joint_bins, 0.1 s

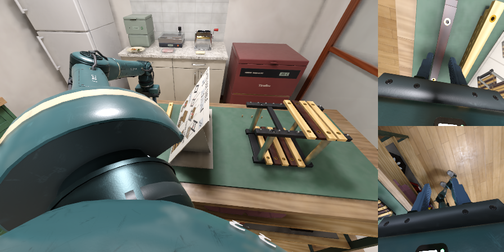R joints 140 74 -125 107 -74 99 -103, 388 -392 321, 0 1 -100, -73 -68 0, 46. L joints 71 91 -98 53 -73 69 12, 262 740 93, 0 0 -100, 80 -60 0, 35. Torso joints 474. Base. Head 57 43. Camera 74 69 568, 40 62 -68, 84 -54 0

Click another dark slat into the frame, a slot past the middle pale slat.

128 128 128 128 128 128 128 106 122 123 124 122 137 122 124 79 128 128 128 128 128 128
